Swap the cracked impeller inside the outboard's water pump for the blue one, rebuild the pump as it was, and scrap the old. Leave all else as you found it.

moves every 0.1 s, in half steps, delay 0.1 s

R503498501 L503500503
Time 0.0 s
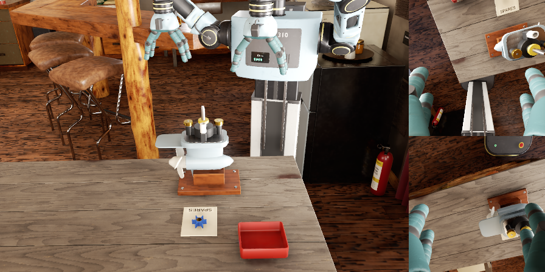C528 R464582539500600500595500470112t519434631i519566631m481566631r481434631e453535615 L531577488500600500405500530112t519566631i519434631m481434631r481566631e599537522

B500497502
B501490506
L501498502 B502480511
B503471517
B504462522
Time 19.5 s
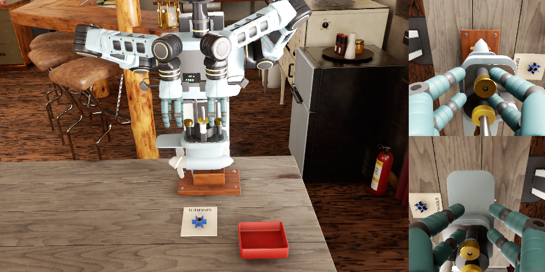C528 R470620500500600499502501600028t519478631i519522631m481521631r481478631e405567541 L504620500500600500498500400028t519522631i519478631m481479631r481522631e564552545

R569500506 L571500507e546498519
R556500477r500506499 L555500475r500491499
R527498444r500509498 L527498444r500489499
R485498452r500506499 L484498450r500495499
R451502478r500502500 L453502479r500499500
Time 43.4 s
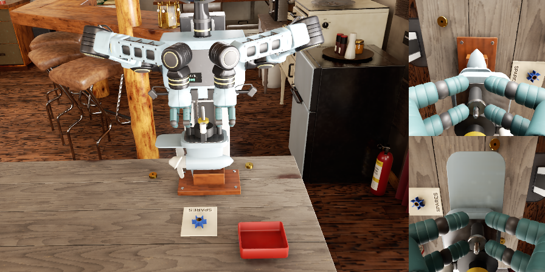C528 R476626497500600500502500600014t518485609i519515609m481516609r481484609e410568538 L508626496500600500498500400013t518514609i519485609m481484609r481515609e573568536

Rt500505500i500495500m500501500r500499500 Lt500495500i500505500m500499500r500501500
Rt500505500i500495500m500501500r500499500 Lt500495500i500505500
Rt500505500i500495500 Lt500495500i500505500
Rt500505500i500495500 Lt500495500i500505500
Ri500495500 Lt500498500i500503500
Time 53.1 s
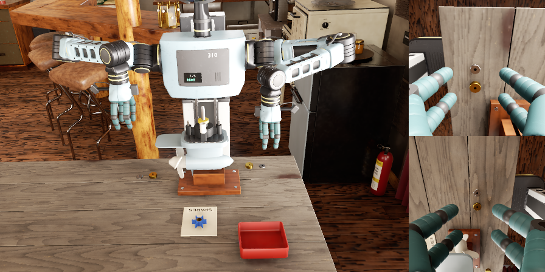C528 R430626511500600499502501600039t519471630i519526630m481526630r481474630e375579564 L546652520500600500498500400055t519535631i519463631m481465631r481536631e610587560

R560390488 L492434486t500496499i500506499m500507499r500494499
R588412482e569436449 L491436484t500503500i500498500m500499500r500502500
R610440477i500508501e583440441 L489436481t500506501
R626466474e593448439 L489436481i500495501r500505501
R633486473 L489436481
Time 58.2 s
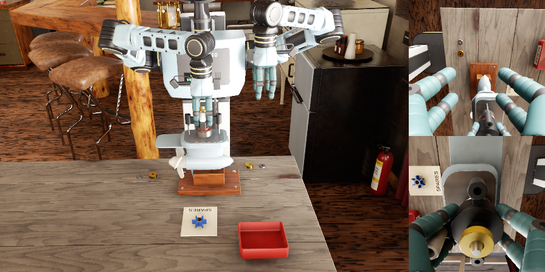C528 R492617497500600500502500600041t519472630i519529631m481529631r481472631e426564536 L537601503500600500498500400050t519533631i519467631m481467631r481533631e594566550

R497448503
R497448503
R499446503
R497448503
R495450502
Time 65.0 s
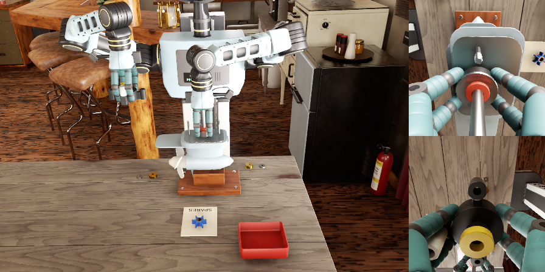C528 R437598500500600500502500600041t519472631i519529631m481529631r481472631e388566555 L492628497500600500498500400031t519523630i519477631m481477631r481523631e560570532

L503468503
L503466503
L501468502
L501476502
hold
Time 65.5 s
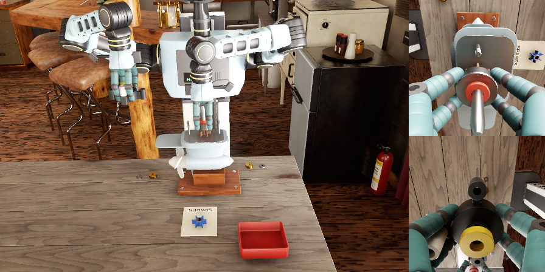C528 R437598500500600500502500600041t519472631i519529631m481529631r481472631e388566555 L492622497500600500498500400031t519523630i519477631m481477631r481523631e560568532

hold
hold
hold
L503482503
L503466503e493484508
Rt500513497i501476493m501476492r501522493 L502452504
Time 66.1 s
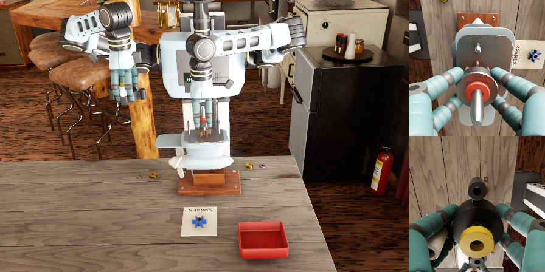C528 R437598500500600500502500600041t519472631i519529631m481529631r481472631e388566555 L492620497500600500498500400031t519523630i519477631m481477631r481523631e560568533

L502448504
L502444504
L503444503
L503446503
L510450502
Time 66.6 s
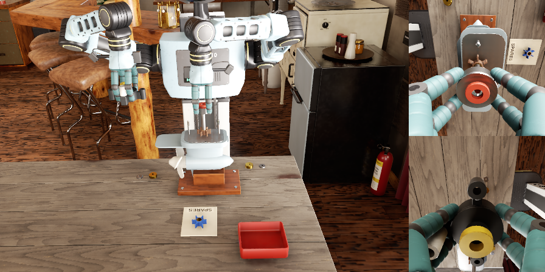C528 R437598500500600500502500600041t519472631i519529631m481528631r481472631e388566555 L492609497500600500498500400031t519523630i519477631m481477631r481523631e558563535

L527464506
L546480510
L572496514
L590504515
L601510516
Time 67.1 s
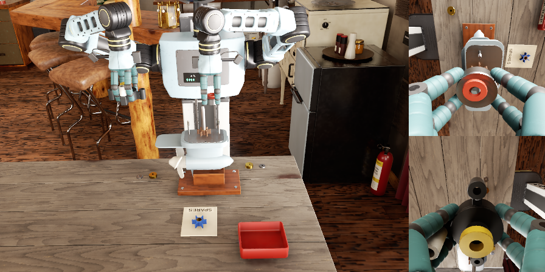C528 R437598500500600500502500600041t519472631i519529631m481528631r481472631e388566555 L500603498499600500498500400031t519523630i519477631m481477631r481523631e563561537

L604510517
L604512517
L602514518e582516536
L597522516
L588530515
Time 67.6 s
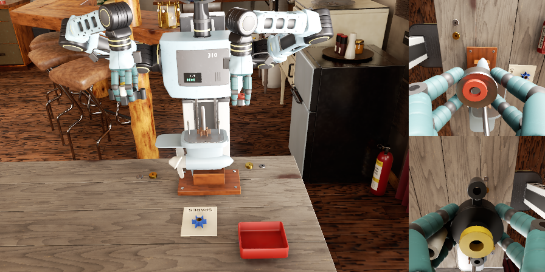C528 R437598500500600500502500600041t519472631i519529631m481528631r481472631e388566555 L522605502499600500498500400031t519523630i519477631m481477631r481523631e583564543

L567540512
L543548509
L522552505
R499500503i501477493m501477492r501523492 L511554504
L503554503
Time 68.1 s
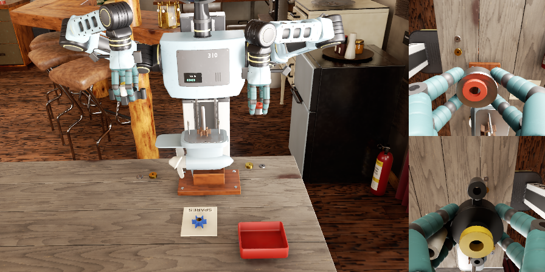C528 R437598500500600500502500600041t519472631i519529631m481528631r481472631e388566555 L533615503499600500498500400031t519523630i519477631m481477631r481523631e594570548

Ri501477493m501477493r501523493 L502554504
Ri501477493m501477493r501523493 L501552502t499492498i501515495m501513496r501486496
Ri501477493m501477493r501523493 L501552502t499495499i501511496m501510497r501490497
Ri501477493m501477493r501523493 L499552503i501511496m501510497r501490497
Ri501477493m501477493r501523493 L500554504i501511496m501510497r501490497e502512495
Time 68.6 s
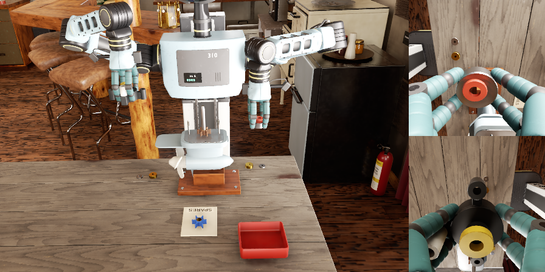C528 R437598500500600500502500600041t519472631i519529631m481528631r481472631e388566555 L533627503500600500498500400031t518524631i519477631m481477631r481524631e596574547

Ri501477493m501477493r501523493 L500552504t500493499i501512497m501511497r501489497
Ri501477493m501477493r501523493 L502554504t500493498i501513496m501512496r501488496
Ri501477493m501477493r501523493 L501552502t500491498i501514496m501514496r501486496
Ri501477493m501477493r501523493 L501552502t500490497i501516495m501515495r501484495
Ri501477493m501477493r501523493 L499552503i501516495m501515495r501484495
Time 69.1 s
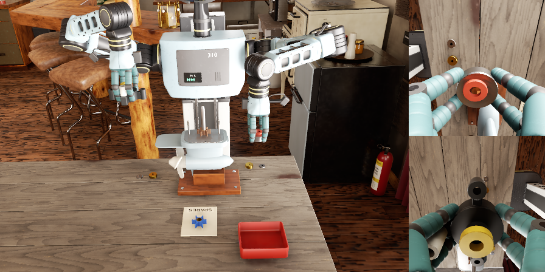C528 R437598501500600500502500600041t519472631i519529631m481528631r481472631e388566555 L533639503500600500498500400031t519524631i519477631m481477631r481524631e597577546

Ri501477493m501477493r501523493 L499554503i501516495m501515495r501484495
Ri501477493m501477493r501523493 L501554502i501516495m501515495r501484495
Ri501477493m501477493r501523493 L501552502
Ri501477493m501477493r501523493 L501552502
Ri501477493m501477493r501523493 L499552503
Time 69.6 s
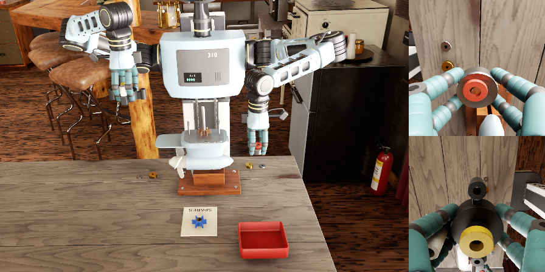C528 R437598500500600500502500600041t519472631i519529631m481528631r481472631e388566555 L533650503500600500498500400031t519524631i519477631m481477631r481524631e597582545

Ri501477493m501477493r501523493 L500554504
Ri502477493m501477493r501523493 L502554504
Ri502477493m502477492r502523492 L502554504
Ri502477493m502477492r502523492 L501552502e491514489
Ri502477493m502477493r502523493 L498552501
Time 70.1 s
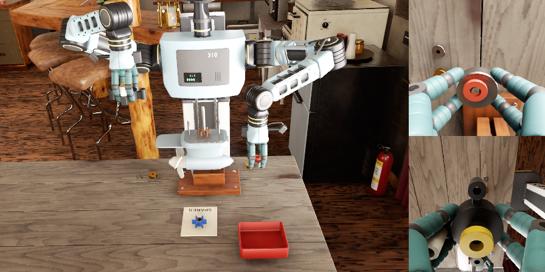C528 R437598500500600500502500600041t519472631i519529631m481528630r481472631e388566555 L533662504500600501498501400031t519524631i519477631m481477631r481524631e596586543

Ri502477493m502477493r502523493 L501550502
Ri502477493m502477493r502523493 L501544502
Ri502477493m502477492r502523492 L502536504
Ri502477493m502477492r502523492 L500522504
Ri502477493m502477493r502523493 L499510503
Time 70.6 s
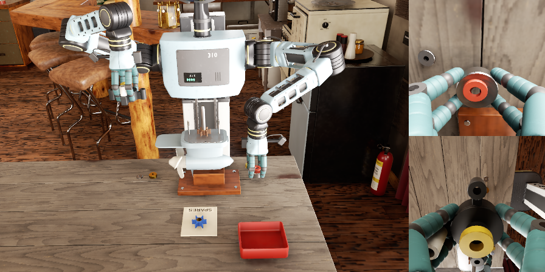C528 R437598500500600500502500600041t519472631i519529631m481528630r481472631e388566555 L533672503500600501498501400031t519524631i519477631m481477631r481524631e595590541

Ri502477493m502477493r502523493
Ri502477493m502477493r502523493 L501500502
Ri502477493m502477492r502523492
Ri502477493m502477492r502523492
Ri502477493m502477493r502523493 L501500502
Ri502477493m502477493r502523493 L501504502
Ri502477493m502477493r502523493 L501508502
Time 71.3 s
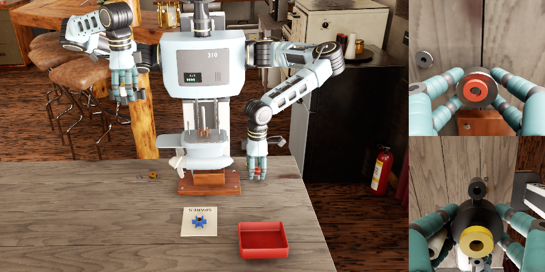C528 R437598500500600500502500600041t519472631i519529631m481528630r481472631e388566555 L533673503499600500498500400031t519524631i519477631m481477631r481524631e594590541

Ri502477493m502477492r502523492 L501512502
Ri502477493m502477492r502523492 L501510502
Ri502477493m502477493r502523493
Ri502477493m502477493r502523493
Ri502477493m502477493r502523493
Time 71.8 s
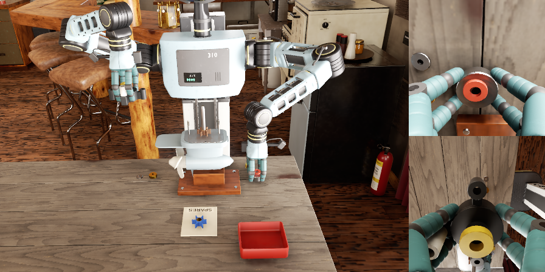C528 R437598500500600500502500600041t519472631i519529631m481528630r481472631e388566555 L533675504500600500498500400031t519524631i519477631m481477631r481524631e594591540

Ri502477493m502477492r502523492
Ri502477493m502477492r502523492
Ri502477493m502477493r502523493 Lt500493498i501512497m501511497r501488497
Ri502477493m502477493r502523493 Lt500498499i500504499m500504499r500496499
Ri502477492m502477492r502523492 Lt500501500i500499500m500499500r500501500
Ri502477493m502477492r502523492 Lt500503500i500497500m500497500r500503500
Ri502477493m502477492r502523492 Lt500505500i500495500m500495500r500505500
Rt499513497i502477493m502477492r502523492 Lt500508500i500491500m500491500r500508500
Ri502477493m502477492r502523492 Li500493500m500493500
Ri502477493m502477492r502523492 Lr500504500
Ri502477493m502477492r502523492 L499496503
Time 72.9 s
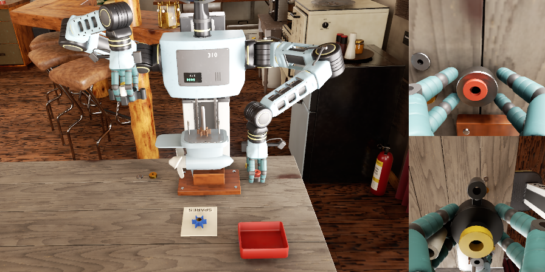C528 R437598500500600500502500600041t519471631i519529631m481528630r481472631e388566555 L533675504500600500498500400045t519531631i519470631m481470631r481530631e594591540

Ri502477493m502477492r502523492 L499480503
Ri502477493m502477492r502523493 L501458502
Ri502477493m502477492r502523493 L501428502
Ri502477493m502477492r502523492 L501402502
Ri502477493m502477492r502523492 L501384502e508454518
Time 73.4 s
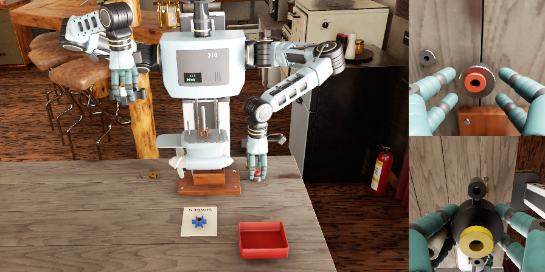C528 R437598500500600500502500600041t519471631i519529631m481528630r481472631e388566555 L533669503499600500498500400050t519533631i519467631m481467631r481533631e595589541

Ri502477493m502477492r502523492 L501374502
Ri502477493m502477492r502523493 L499370503
Ri502477493m502477492r502523493 L499370503
Ri502477493m502477492r502523492 L501370502
Ri502477493m502477492r502523492 L501370502
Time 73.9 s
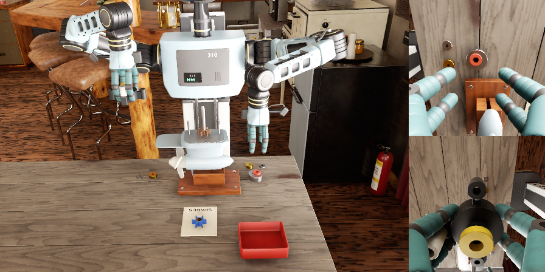C528 R437598500500600500502500600041t519471631i519529631m481528630r481472631e388566555 L533643503499600500498500400050t519533631i519467631m481467631r481533631e597580546

Ri502477493m502477492r502523492 L499368503e485452511
Ri502477493m502477492r502523493 L496370502
Ri502477493m502477492r502523493 L485376500
Ri502477493m502477492r502523492 L470388496
Ri502477493m502477492r502523492 L446410491
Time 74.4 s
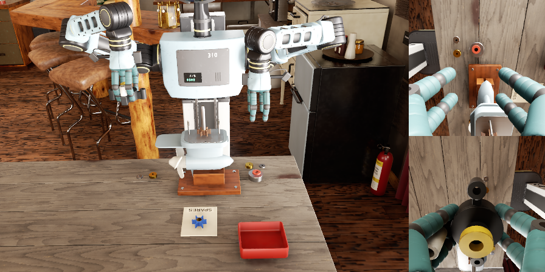C528 R437598500500600500502500600041t519471631i519529631m481528630r481472630e388566555 L533618503499600500498500400050t519533631i519467631m481467631r481533631e594570548

Ri502477493m502477492r502523492 L423432489
Ri502477493m502477492r502523493 L399460486
Ri502477493m502477492r502523493 L385480484
Ri502477493m502477492r502523492 L381494483e393480462
Ri502477493m502477492r502523492 L385500484
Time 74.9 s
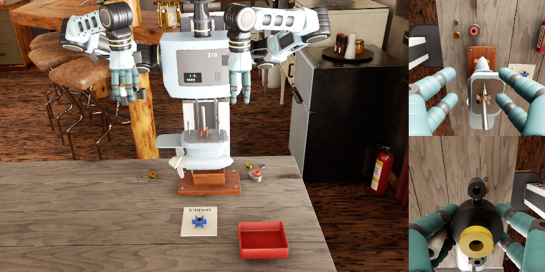C528 R437598500500600500502500600041t519471631i519529631m481528630r481472630e388566555 L516602500500600501498501400050t519533631i519467631m481467631r481533631e579563542

Ri502477493m502477492r502523492 L405502488
Ri502477493m502477492r502523493 L429504493
Ri502477493m502477492r502523493 L461502496
Ri502477493m502477492r502523492 L484502498
Ri502477493m502477492r502523492
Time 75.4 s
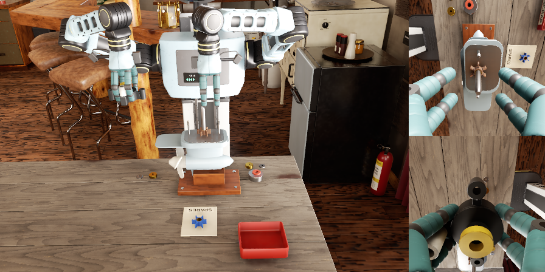C528 R437598500500600500502500600041t519471631i519529631m481528630r481472630e388566555 L497602497500600501498501400050t519533631i519467631m481467631r481533631e561561537

Ri502477493m502477493r502523493
Ri502477493m502477492r502523493
Ri502477493m502477492r502523493
Ri502477493m502477492r502523492 L501510502t500495500i500505500m500505500r500495500
Ri502477493m502477492r502523492 L502528504
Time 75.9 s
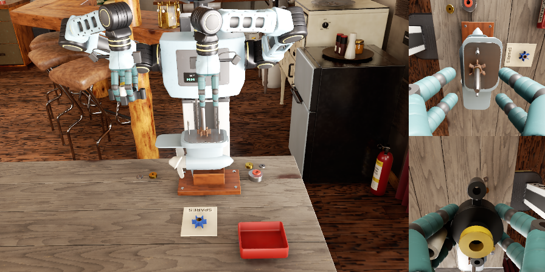C528 R437598500500600500502500600041t519471631i519529631m481528630r481472630e388566555 L497602497500600500498500400050t519533631i519467631m481467631r481533631e561561537

Ri502477493m502477493r502523493 L502550504i500505500r500495500
Ri502477493m502477493r502523493 L503570503500498500500m500503500
Ri502477493m502477493r502523493 L503580501t500495500i500508499m500508499r500492499
Ri502477493m502477492r502523492 L503586501t500499500i500503500m500503500r500497500
Ri502477493m502477492r502523492 L501580502t500494499i500509498m500509498r500491498
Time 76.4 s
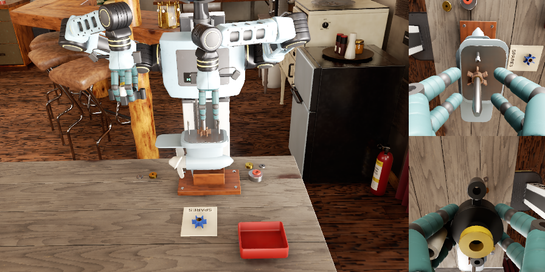C528 R437598500500600500502500600041t519471631i519529631m481528630r481472630e388566555 L496615497500600500499500400036t519526631i519475631m481475630r481525631e563565535

Ri502477493m502477493r502523493 L502570504t500501501i500498501m500497501r500503501
Ri502477493m502477493r502523493 L502550504t500501501
Ri502477493m502477493r502523493 Li500495501m500495501r500505501
Ri502477493m502477493r502523493
Ri502477493m502477493r502523493
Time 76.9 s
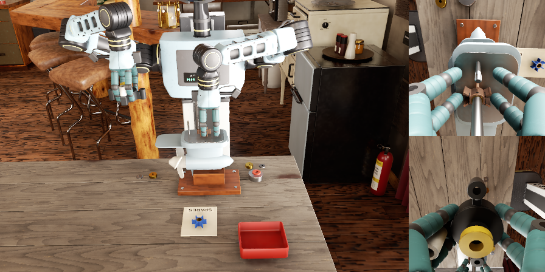C528 R437598500500600500502500600041t519471631i519529631m481528630r481472630e388566555 L496627497500600500499500400037t519526631i519474631m481473631r481526631e564570533

Ri502477493m502477493r502523493 L501500502
Ri502477493m502477493r502523493
Ri502477493m502477493r502523493
Ri502477493m502477493r502523493
Ri503477493m502477493r502523493 Lm500503501r500497501
Ri503477493m502477493r502523493 L503498503
Ri503477493m502477493r502523493
Ri503477493m502477493r502523493 Lm500503501r500497501
Ri503477493m502477493r502523493
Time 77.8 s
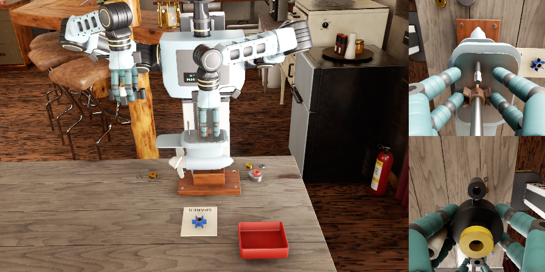C528 R437598500500600500502500600041t519471631i519529631m481528630r481472630e388566555 L496627497500600500499500400038t519527631i519473631m481476632r481524632e565570532

Ri503477493m502477493r502523493 Lm500503501r500497501
Ri503477493m502477493r503523493 Lm500503501r500496500
Ri503477493m502477493r503523493 Lm500504500r500496500
Ri503477493m502477493r503523493 Lm500505500r500495500
Ri503477493m503477493r503523493 Lm500505500r500495500
Ri503477493m503477493r503523493 Lm500505499r500495499
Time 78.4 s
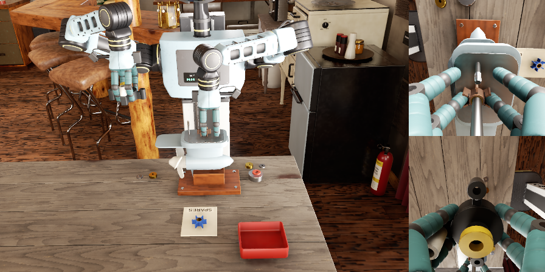C528 R437598500500600500502500600041t519471631i519529631m481528630r481472630e388566555 L497627497500600500499500400038t519527631i519473631m481481633r481518633e565570532

Ri503477493m503477493r503523493 Lm500506499r500494499
Ri503477493m503477493r503523493 Lm500506498r500494498
Ri503477493m503477493r503523493
Ri503477493m503477493r503523493 L502496504
Ri503477493m503477493r503523493 L501480502
Ri503477493m503477493r503523493 L501458502
Ri503477493m503477493r503523493 L501436502
Ri503477493m503477493r503523493 L502422504
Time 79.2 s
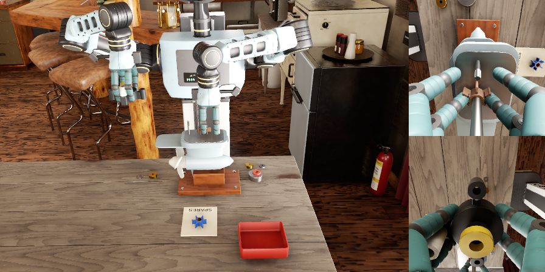C528 R437598500500600500502500600041t519471631i519529631m481528630r481472630e388566555 L496626497500600500499500400038t519527631i519473631m481483633r481517633e564569533

Ri503477493m503477493r503523493 L502414504
Ri503477493m503477493r503523493 L503412503e481466517
Ri503477493m503477493r503523493 L504418498
Ri503477493m503477493r503523493 L506428493499502498500
Ri503477493m503477493r503523493 L513450479496510495500
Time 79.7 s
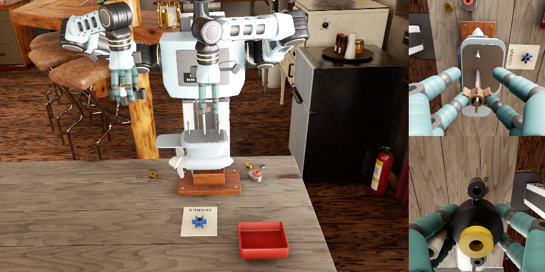C528 R437598500500600500502500600041t519471631i519529631m481528630r481472630e388566555 L497609497500600500499500400038t519527631i519473631m481483633r481517633e562563536

Ri503477493m503477493r503523493 L522470462492522493500
Ri503477493m503477493r503523493 L530488440487532491500
Ri503477493m503477493r503523493 L537496426485536487500
Ri503477493m503477493r503523493 L539502421483540486500
Ri503477493m503477493r503523493 L541506420483540486500
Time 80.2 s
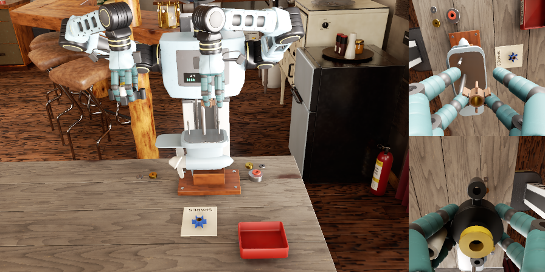C528 R437598500500600500502500600041t519471631i519529631m481528630r481472630e388566555 L500600489504600496486496401038t519527631i519473631m481483633r481517633e558562536

Ri503477493m503477493r503523493 L540512423483542486500
Ri503477493m503477493r503523493 L538518424482542484500
Ri503477493m503477493r503523493 L537526426482542484500
Ri503477493m503477493r503523493 L536530429482542484500
Ri503477493m503477493r503523493 L536538433483542486500
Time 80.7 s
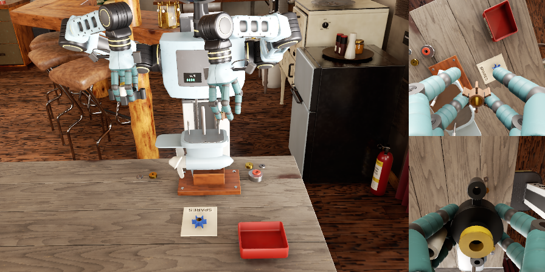C528 R437598500500600500502500600041t519471631i519529631m481528630r481472630e388566555 L509603470511597481453488412038t519527631i519473631m481483633r481517633e556565534

Ri503477493m503477493r503523493 L535544436483542486500
Ri503477493m503477493r503523493 L532552440483542486500
Ri503477493m503477493r503523493 L531558442483540486500
Ri503477493m503477493r503523493 L528564446483540486500
Ri503477493m503477493r503523493 L527570448483542486500
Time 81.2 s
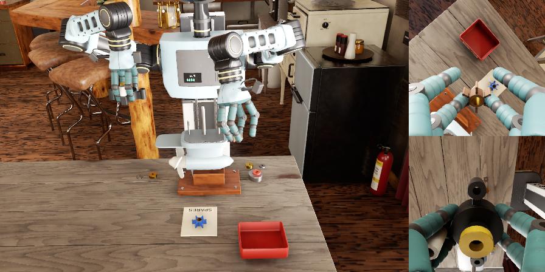C528 R437598500500600500502500600041t519471631i519529631m481528630r481472630e388566555 L516613455514593466428486432038t519527631i519473631m481483633r481517633e559570532

Ri503477493m503477493r503523493 L528576450483542486500
Ri503477493m503477493r503523493 L526578451483542486500
Ri503477492m503477492r503523492 L527580453483542486500
Ri503477492m503477492r503523492 L525580454483544486500
Ri503477493m503477493r503523493 L527580453483542486500
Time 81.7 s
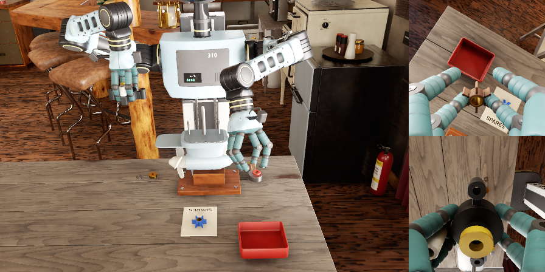C528 R437598500500600500502500600041t519471631i519529631m481528630r481472630e388566555 L521626445512587453411488456038t519527631i519473631m481483633r481517633e565578530

Ri503477493m503477492r503523492 L527578453484542488500
Ri503477493m503477492r503523492 L527580453484542488500e512544492
Ri503477493m503477492r503523492 L525578454484542488500
Ri503477493m503477492r503523492 L521568460485536487500
Ri503477493m503477492r503523492 L518554468489528490500
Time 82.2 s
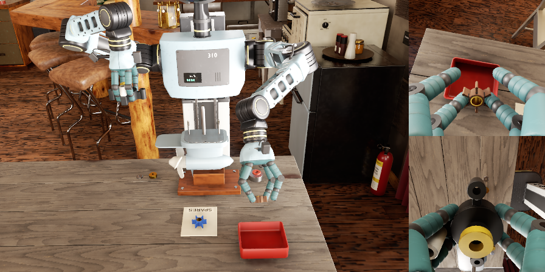C528 R437598500500600500502500600041t519471631i519529631m481528630r481472630e388566555 L527645432503580440401496489038t519527631i519473631m481483633r481517633e568587528

Ri503477493m503477492r503523492 L512534482493518494500
Ri503477493m503477492r503523492 L506516493495510498500
Ri503477493m503477492r503523492
Ri503477493m503477492r503523492
Ri503477493m503477492r503523492
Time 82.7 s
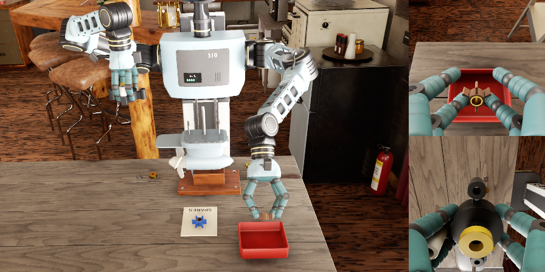C528 R437598500500600500502500600041t519471631i519529631m481528630r481472630e388566555 L529652428498577436400500503038t519527631i519473631m481483633r481517633e569591527

Ri503477493m503477492r503523492
Ri503477493m503477492r503523492 L497510503
Ri503477493m503477492r503523492 L493528503
Ri503477493m503477492r503523492 L492548501
Ri503477493m503477492r503523492 L492562497
Ri503477493m503477492r503523492 L496568495
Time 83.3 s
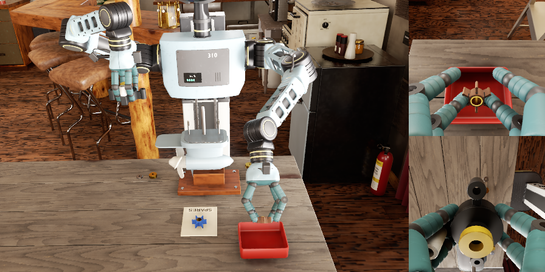C528 R437598501500600500502500600041t519471631i519529631m481528630r481472630e388566555 L529655428498577436400500503038t519527631i519473631m481483633r481517633e567594527

Ri503477493m503477492r503523492 L499562492
Ri503477493m503477492r503523492 L500546496
Ri503477493m503477492r503523492 L501526497
Ri503477493m503477492r503523492
Ri503477493m503477492r503523492
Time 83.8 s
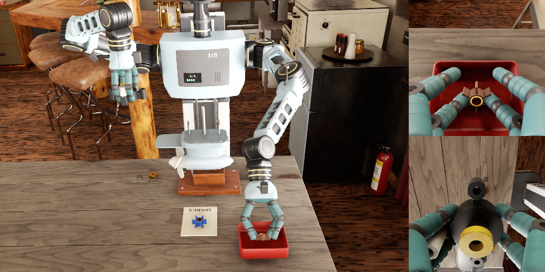C528 R437598500500600500502500600041t519471631i519529631m481528630r481472630e388566555 L528668426498577436400500503038t519527631i519473631m481483633r481517633e563601526

Ri503477493m503477492r503523492 L502498504
Ri503477493m503477492r503523492
Ri503477493m503477492r503523492 Lm500504499r500496499
Ri503477493m503477492r503523492 L502496504m500501500r500499500
Ri503477493m503477492r503523492 Lt500501500i500499500m500499500r500501500
Ri503477493m503477492r503523492 L502494504t500504500i500496500m500497500r500503500
Ri503477493m503477492r503523492 L502490504t500506500i500494500m500495499r500505499
Ri503477493m503477492r503523492 L501476506i500494500m500484498r500516498
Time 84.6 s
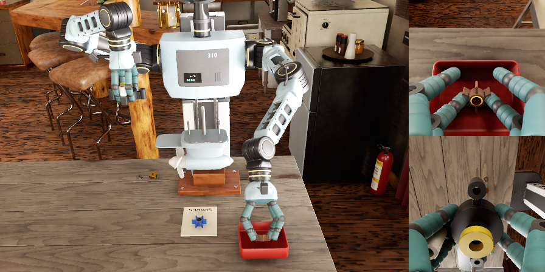C528 R437598500500600500502500600041t519471631i519529631m481528630r481472630e388566555 L528668426498577436400500503040t519528631i519472631m481481633r481518633e563601526

Ri503477493m503477492r503523492 L500456511t500501500i500499500m500488499r500513499
Ri503477493m503477492r503523492 L501430517m500492499r500508499
Ri503477493m503477492r503523492 L499412522i500502500m500498499
Ri503477493m503477492r503523492 L492414526503502501500
Ri503477493m503477492r503523492 L479430527504506500500
